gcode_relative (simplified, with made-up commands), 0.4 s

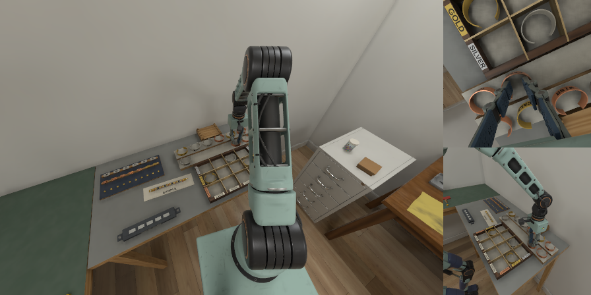R 565 -132 43, -1 0 -100, -2 100 0, 34. Camera -5 114 683, 64 -17 -75, -26 -96 0

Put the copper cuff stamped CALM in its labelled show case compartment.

G91 G1 X-1.9 Y0.5 Z9.8 A0.0 B0.0 C0.0 S33.8
